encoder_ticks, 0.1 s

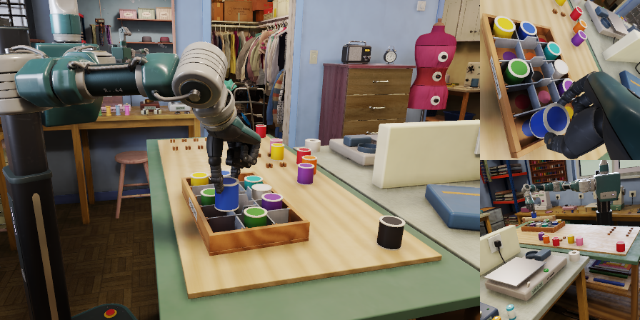R joints 90 134 -85 82 125 -84 -74, 112 -641 139, 0 0 -100, 93 37 0, 25, tips 15 20 124, 16 74 125, 7 45 62, -10 43 56, -22 42 51. Torso joints 689. Base. Camera -282 -1132 369, 63 73 -29, 76 -65 1
3068,3568,1077,2979,3469,1098,1206,25,15,20,124,16,74,125,7,45,62,-10,43,56,-22,42,51,689,0,0,2048

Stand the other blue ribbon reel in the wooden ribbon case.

3071,3572,1072,2984,3470,1097,1201,10,16,39,120,17,54,120,7,45,62,-11,42,56,-22,42,51,689,0,0,2048
